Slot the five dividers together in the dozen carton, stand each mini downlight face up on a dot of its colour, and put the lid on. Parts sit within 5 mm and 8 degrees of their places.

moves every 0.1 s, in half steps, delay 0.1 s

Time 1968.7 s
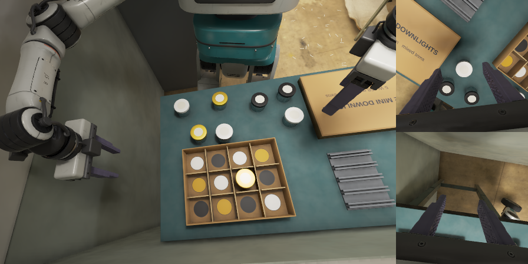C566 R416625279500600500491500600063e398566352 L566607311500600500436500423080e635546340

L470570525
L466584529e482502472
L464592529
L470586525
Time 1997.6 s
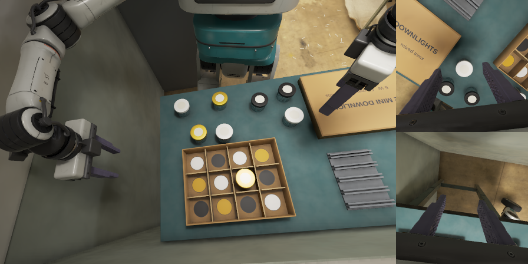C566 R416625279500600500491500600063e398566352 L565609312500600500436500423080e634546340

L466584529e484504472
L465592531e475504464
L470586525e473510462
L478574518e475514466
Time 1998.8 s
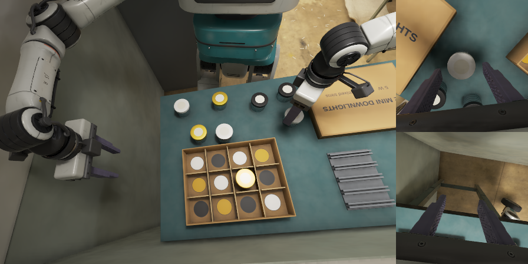C566 R416625279500600500491500600063e398566352 L555641320500600500437500423080e626551327

L518446486
L522430482
L528414476
L532406473e525484538
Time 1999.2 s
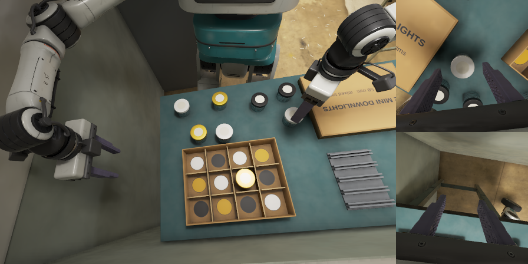C566 R416625279500600500491500600063e398566352 L558630317500600500436500423080e631550333

L530412475e514484528
L526426480e508484520
L520446486e504490512
L512464490
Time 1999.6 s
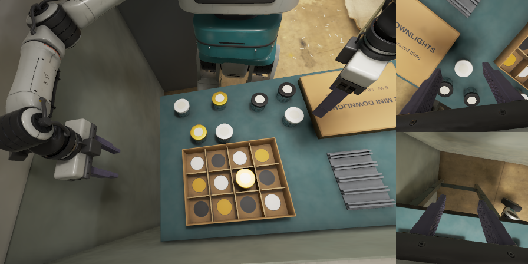C566 R416625279500600500491500600063e398566352 L565611312500600500436500423080e635547340

L506482494
hold
hold
hold
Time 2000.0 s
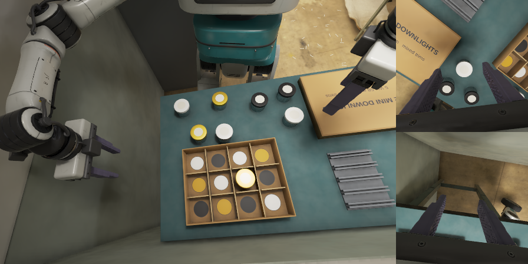C566 R416625279500600500491500600063e398566351 L566606310500600500436500423080e635546340

L494516506
L486532512
L478552518
L470570525
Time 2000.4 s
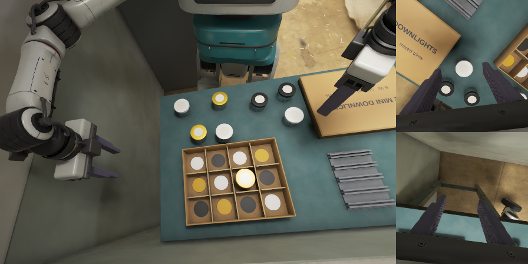C566 R416625279500600500491500600063e398566351 L564611312500600500437500423080e634547339

L466586527e481506470
L464592529e475504464
L470586525500502502500e473510464
L478574518e479514470
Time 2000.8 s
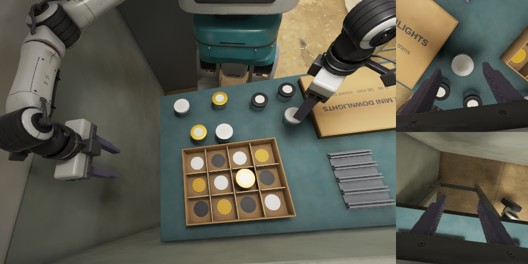C566 R416625279500600500491500600063e398566351 L557629318501600500436501423080e630548333

L488556510
L496538506
L498520502
hold
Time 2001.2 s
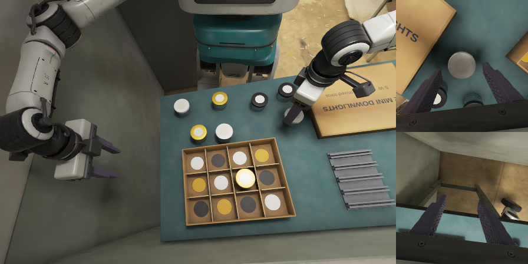C566 R416625279500600500491500600063e398566351 L555641320500600500436500423080e626551327

hold
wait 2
L506484496
L512466490
L518448484
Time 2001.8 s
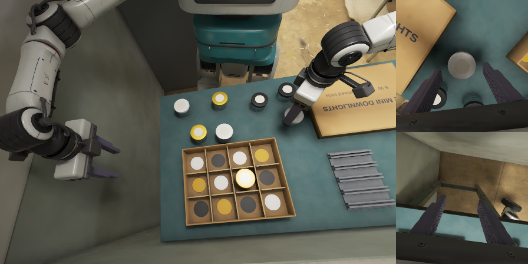C566 R416625279500600500491500600063e398566351 L555639320500600500436500423080e627551328

L524430480
L528414476
L532406473e519482534
L530412475
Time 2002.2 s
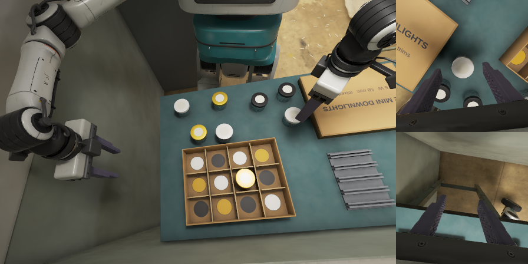C566 R416625279500600500491500600063e398566351 L560625315499600500436499423080e633549335

L526424480
L520446486
L512464490
L506482494
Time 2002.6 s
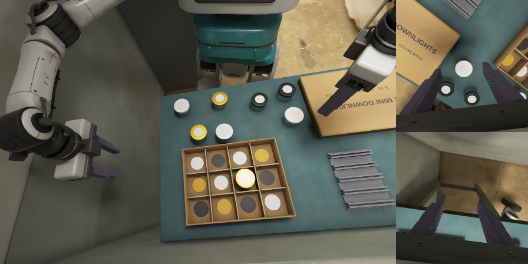C566 R416625279500600500491500600063e398566352 L566608311499600500436500423080e635547340

hold
hold
hold
L492516506
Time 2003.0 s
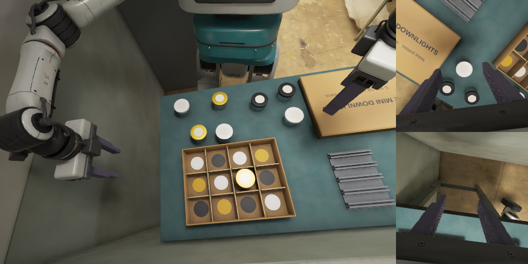C566 R416625279500600500491500600063e398566352 L566606310500600500436500423080e635546340

L486534512
L478554518
L470570525e486500480
L464584529e480500472
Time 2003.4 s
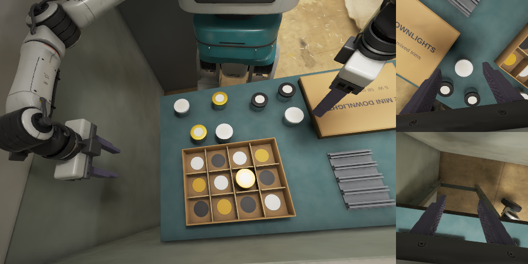C566 R416625279500600500491500600063e398566352 L563615313500600500436500423080e634547338

L464590529e475506464
L472586524
L480574518
L488556510
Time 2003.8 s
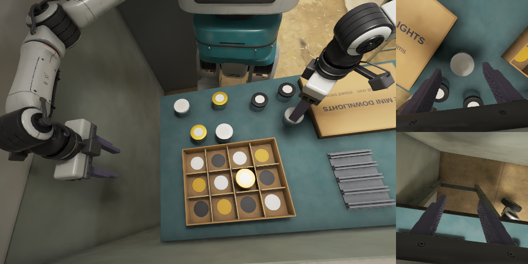C566 R416625279500600500491500600063e398566352 L556634319500600500436500423080e629548331

L494538504
L498520502
L500506500
hold
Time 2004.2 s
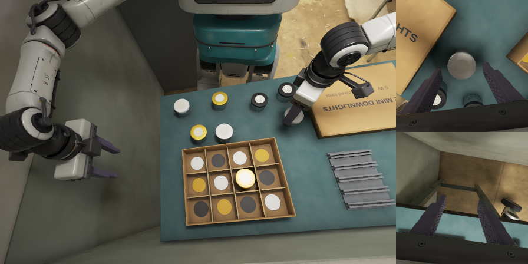C566 R416625279500600500491500600063e398566351 L555641320500600500436500423080e626551327

hold
hold
L504486496
L510468492
L518446486
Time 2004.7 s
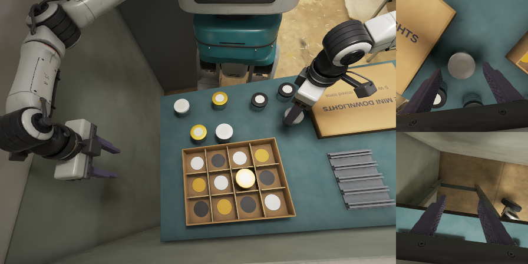C566 R416625279500600500491500600063e398566352 L555639319500600500436500423080e627551328

L524430480e523482536
L530414475
L532406473
L530412475
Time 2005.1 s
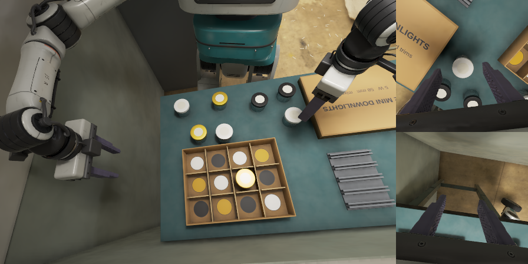C566 R416625279500600500491500600063e398566351 L561622315499600500436499423080e632548336

L526424480
L518444486
L512464490
L506484494
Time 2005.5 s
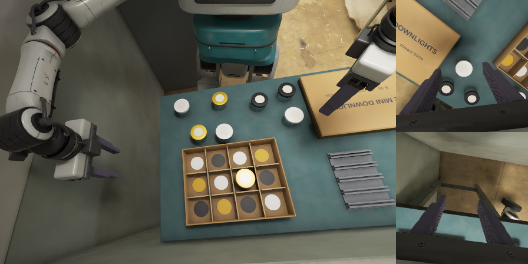C566 R416625279500600500491500600063e398566351 L566607311499600500436500423080e635547340

hold
L500500500
hold
L500502500
L494516504
L486532512e496498494
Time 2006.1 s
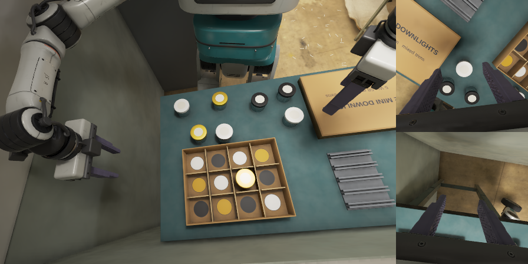C566 R416625279500600500491500600063e398566351 L566606310500600500436500423080e635547340

L478552518e492498488
L470570525e488500480
L466586529
L464592529
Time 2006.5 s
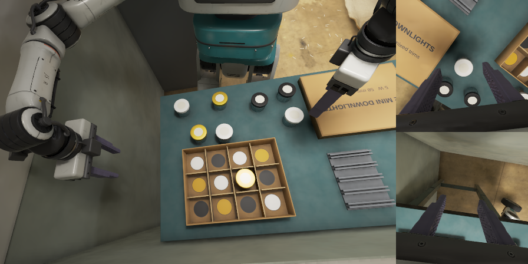C566 R416625279500600500491500600063e398566351 L562617314500600500436500423080e633546337

L470586525
L480572518
L488556510
L494540504e488508486
